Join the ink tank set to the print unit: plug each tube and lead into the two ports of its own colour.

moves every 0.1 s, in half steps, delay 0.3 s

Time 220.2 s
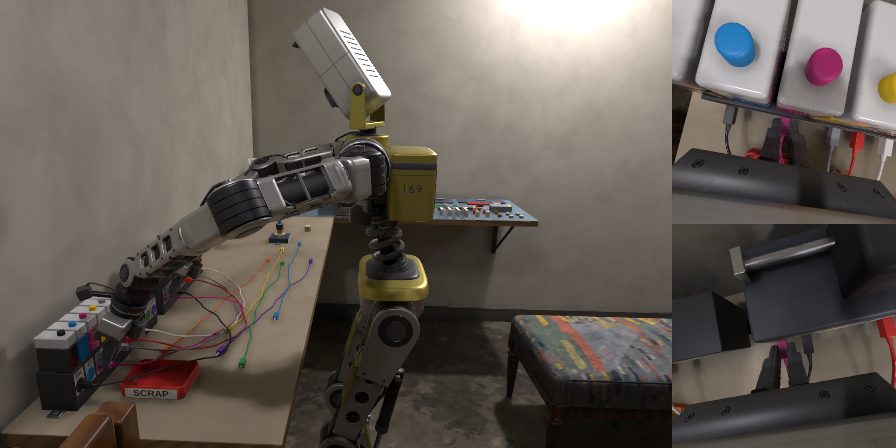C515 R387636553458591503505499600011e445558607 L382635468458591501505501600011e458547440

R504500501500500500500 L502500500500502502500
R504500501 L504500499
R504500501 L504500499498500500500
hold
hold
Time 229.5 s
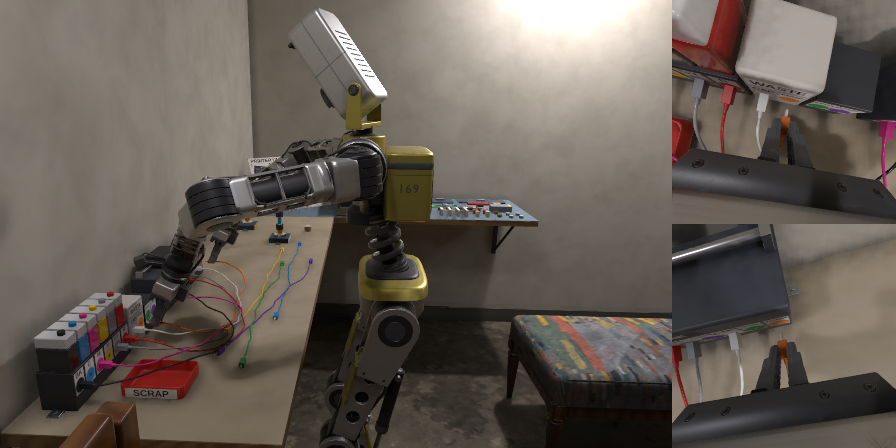C515 R395635627458591502504500600011e470550660 L389635515458591503505499600011e444550460

hold
L498500500498500500500
R498500500 L496500499
R492500501 L492500499
R488500500 L488500500
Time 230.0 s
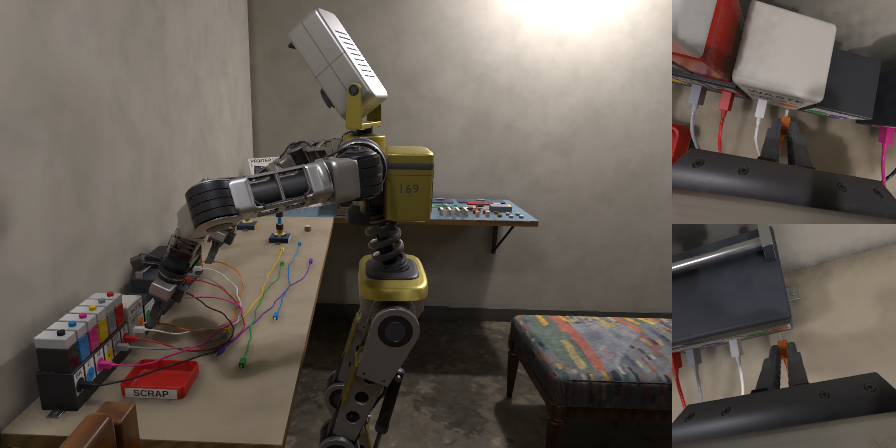C515 R394635627458591502505500600011e470550660 L388636515458591502505500600011e444550461

R486500500 L484500503
R484500501500500502500 L482498501
R476498500501500504500 L474498503
R468498502501500506500 L468500502501500506500
R462498501 L462500503499500508500
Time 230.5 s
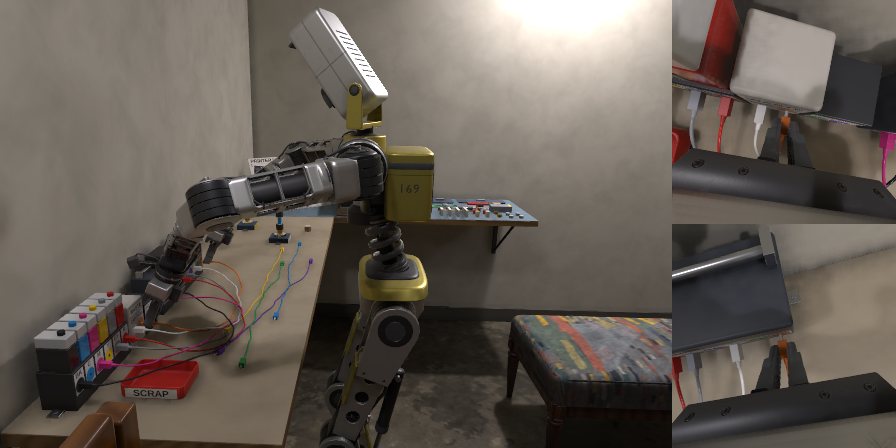C515 R392636627458591502505500600011e468551659 L386636515459591502505500600011e444550462

R458498501499500508500 L456500502500500510500
R454498502 L452500502
R454498502500498512500 L454500502502500510500
hold
R456498502
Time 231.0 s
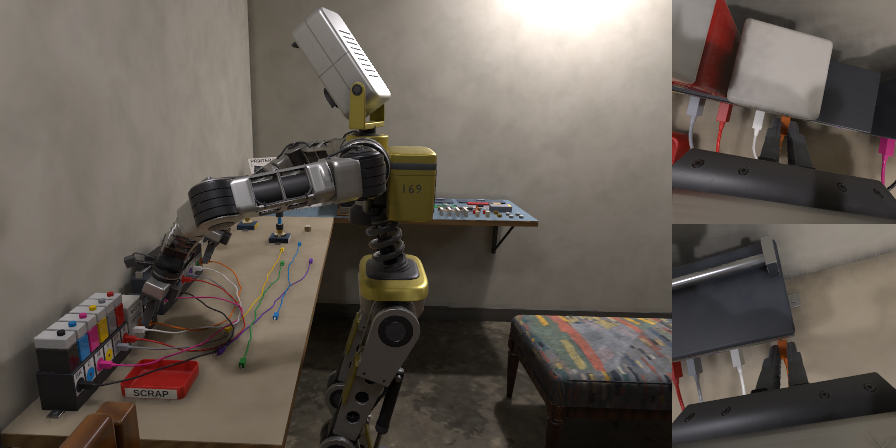C515 R390636627459591503505499600011e467551657 L384635515458591501504501600011e443551464

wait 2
R470498501499500508500 L468500502501500508500
R484498501499500506500 L482500501501500506500
R494498501501500504500 L494500499500500502500
R504500499500500502500 L502500500
R504500499 L504500499498500500500
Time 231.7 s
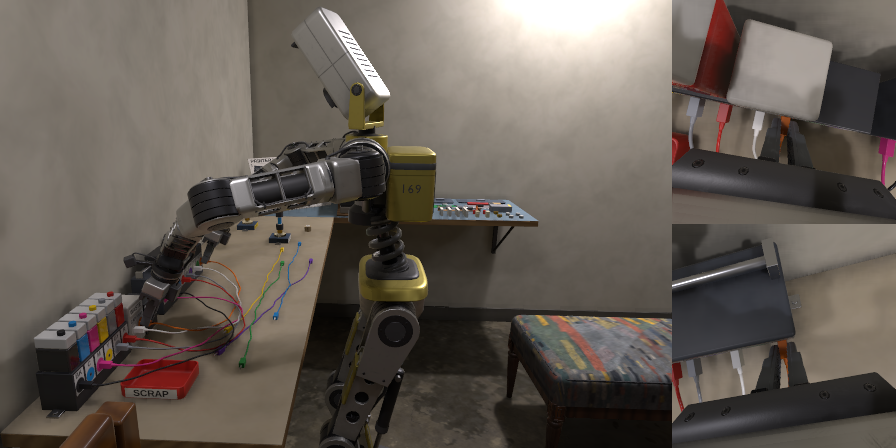C515 R390636627458591503505499600011e467551658 L384635515458591501505501600011e443550463

R504500499500500500500
hold
hold
R502500500500500500510 L502500500500500500510
R502498500 L500498500
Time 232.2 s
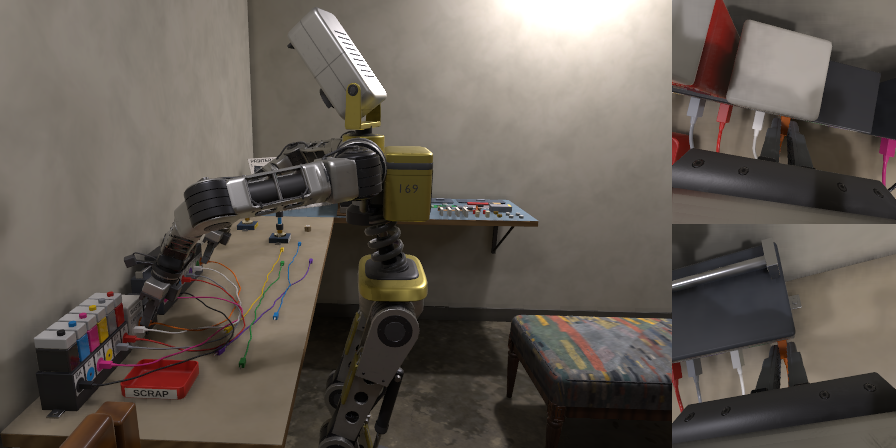C515 R390636627458591503505499600011e468551658 L384635515458591500505502600011e443550463

R504490499 L502490500
R508480501500502500500 L508482501500498500500
R519466507500512500500 L519470505500488500500
R533458514500524498500 L528460507500480500500
R541460523500532500500e527474524 L535460514500474500500
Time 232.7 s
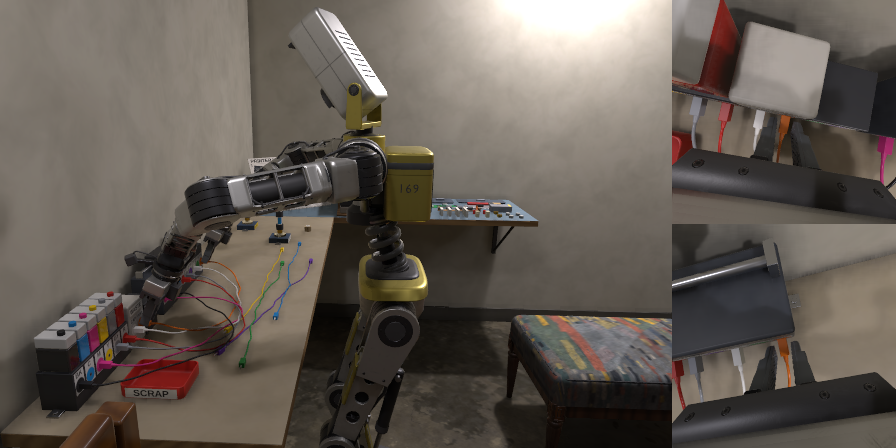C515 R392632627458591504506499600021e469550659 L386633515458591499503502600021e443549462

R544470533500536500500 L538466522500468500500
R546478541500536500500 L542476529500466500500
R548484544500536500500 L542480531500468500500
R549490546500538500500 L543486535502468500500
R547494549500538500500 L543490537502466500500
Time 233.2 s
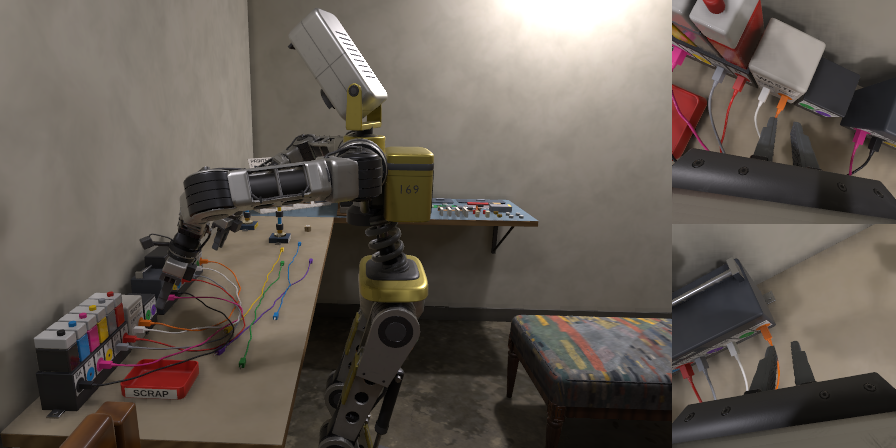C515 R402624635460590515534499594021e477545666 L395624520459591489478502598021e442545464

R548498550500536498500 L543494537500466498500
R549502550500536498500 L543494539500468500500
R549504550500538500500 L544498541500468500500e489504553
R548504552500538500500 L544500543500466500500
R548508552500536500500 L544502541500466500500
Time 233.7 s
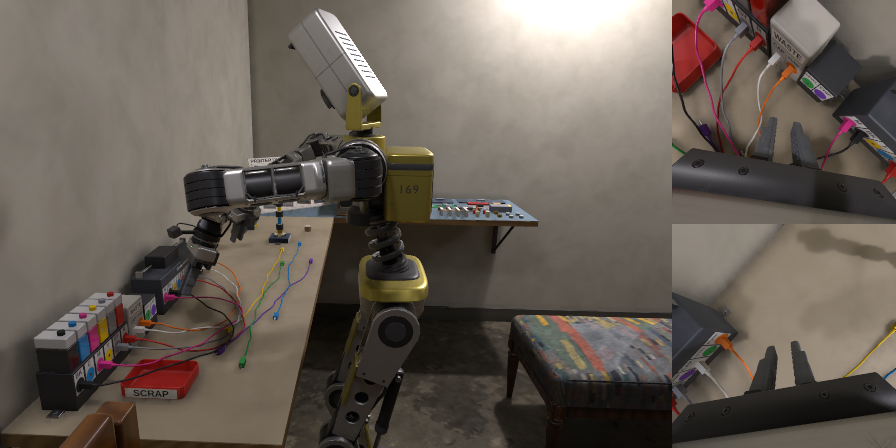C515 R416622648468591528565499576021e488544672 L407621530464591478449501586021e439547475

R548510552500536500500 L546504543500466500500
R546510553500536500500 L546506543500466500500
R546510553500538500500 L546508545500466500500
R546512555500538500500 L547510547500464500500
R544514555500536500500 L545512547500464500500
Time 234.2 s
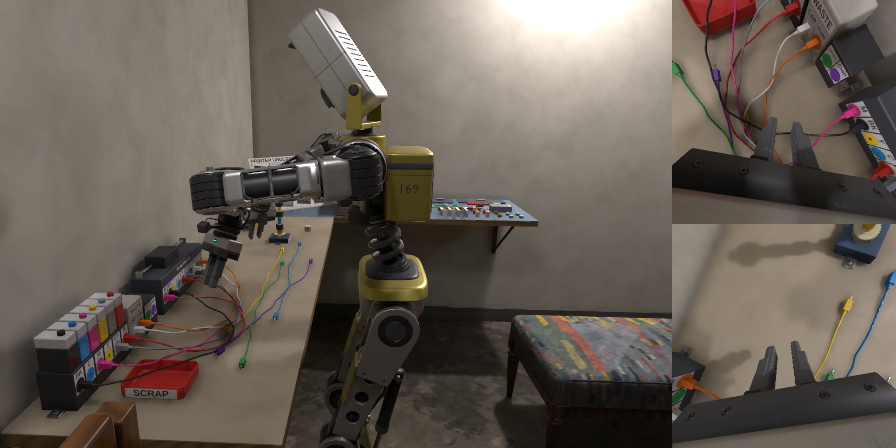C515 R429624663479591537587500548021e498544675 L420621542473591467424501565021e437550491

R544518553500536500500 L547516547500464500500
R542520552500536500500 L547520547500464500500
R537522548500536500500 L545524545500464500500
R532524545500532500500 L540528544500464500500
R523526541502520500500 L535536536500468502500
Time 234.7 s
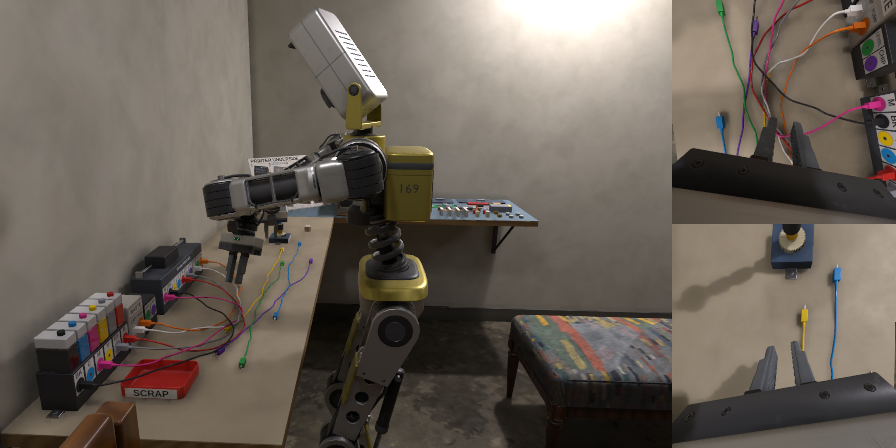C515 R442629678493591542599500515021e505544677 L433625555486591460406501535021e440558507

R515526536502510498500 L527542528502472502500
R507522527500504500500 L515536514502484500500
R503516518 L503526506
R503508508500500500500 L500514500
R500502502
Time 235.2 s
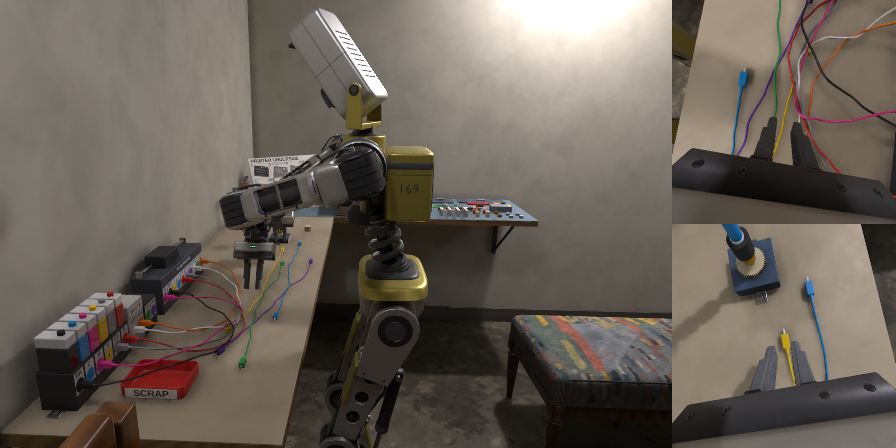C515 R447635689501590543600500497021e506546677 L441635564497591458400501508021e446566517

hold
hold
R500510500500502500500
R500520500
R500528500500502500500
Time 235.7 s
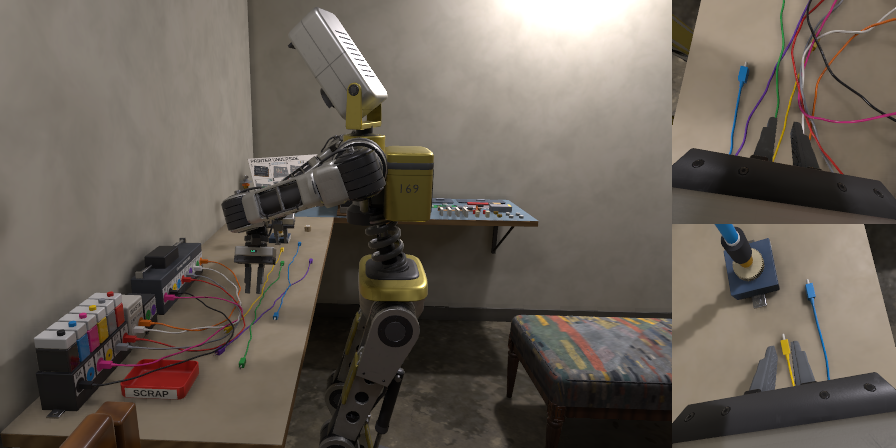C515 R448636690501590543600500497021e505546677 L441637564497591458400501508021e446567518

R500532502500504500500
R500528500
R500520500
R500510500
R500504500
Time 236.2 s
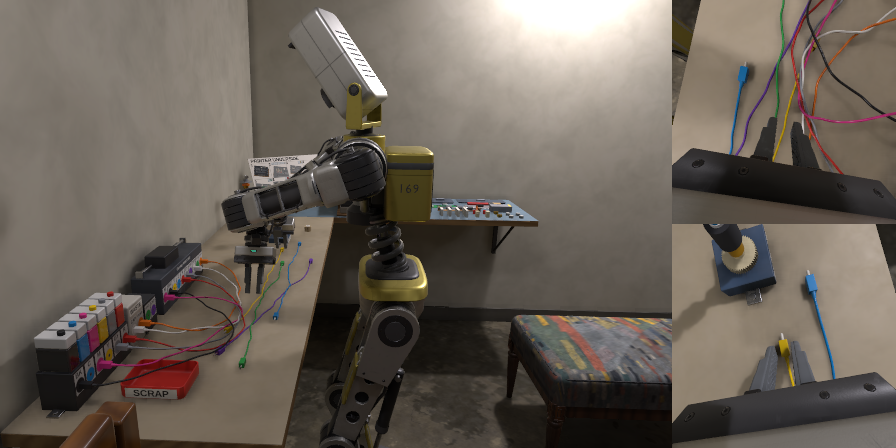C515 R448644690503590542600500494021e501548676 L441637564497591458400501508021e446567517

hold
hold
R500500500500500500479
hold
hold
hold
